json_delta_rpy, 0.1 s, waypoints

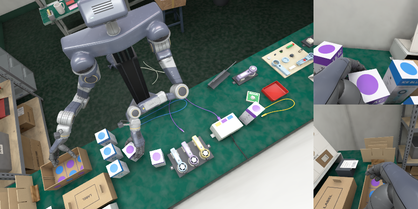R 427 -519 246, 71 -2 -71, -3 -100 0, 93, tips 15 -7 124, 21 101 125, 3 100 125, -13 101 122, -27 98 106. L 504 -191 145, 22 -66 -72, -95 -32 0, 76, tips 15 -1 124, 21 -92 126, 4 -91 125, -13 -92 122, -28 -90 108. Base. Camera 766 -14 1111, -44 7 -90, 39 91 -12

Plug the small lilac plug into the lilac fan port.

{"right": {"position": {"x": -0.2, "y": 0.5, "z": 0.4}, "rotation": {"roll": -0.1, "pitch": 0.0, "yaw": 0.8}, "thumb": {"thumb_x": 0.1, "thumb_y": -0.2, "thumb_z": 0.0}, "index": {"index_x": -0.1, "index_y": 0.0, "index_z": 0.0}, "middle": {"middle_x": 0.1, "middle_y": 0.3, "middle_z": 0.0}, "little": {"little_x": -0.5, "little_y": 2.7, "little_z": -1.1}}, "left": {"position": {"x": 0.7, "y": 0.5, "z": 0.2}, "rotation": {"roll": 0.1, "pitch": -0.6, "yaw": 0.1}, "grip": 0.91, "thumb": {"thumb_x": 0.0, "thumb_y": 6.1, "thumb_z": -0.1}, "index": {"index_x": 0.0, "index_y": -5.7, "index_z": -0.1}, "middle": {"middle_x": 0.0, "middle_y": -6.1, "middle_z": -0.1}, "ring": {"ring_x": 0.0, "ring_y": -7.0, "ring_z": -0.1}, "little": {"little_x": 0.6, "little_y": -7.2, "little_z": -2.5}}, "base": {"forward": 0.3, "left": 0.0, "turn_left": 0.0}}
